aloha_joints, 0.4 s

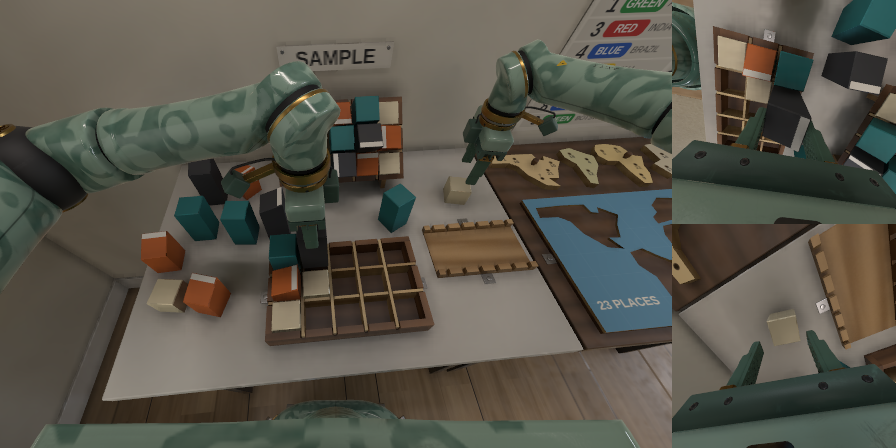R joints 100 37 -103 64 -112 92 -82, 620 -308 101, 1 0 -100, -99 16 -1, 61. L joints 88 20 -79 111 -142 124 -40, 421 40 159, 1 0 -100, 100 8 1, 48. Torso joints 264. Base. Camera 170 -1 528, 57 0 -82, -1 -100 0
[1.542, 0.356, -1.385, 1.935, -2.486, 2.165, -0.696, 0.44, 1.737, 0.646, -1.797, 1.116, -1.962, 1.604, -1.429, 0.55, 0.264, 0.000, 0.000, 0.000]

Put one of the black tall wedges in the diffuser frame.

[1.494, 0.361, -1.412, 1.921, -2.508, 2.119, -0.689, 0.35, 1.737, 0.646, -1.797, 1.116, -1.962, 1.604, -1.429, 0.55, 0.264, 0.000, 0.000, 0.000]
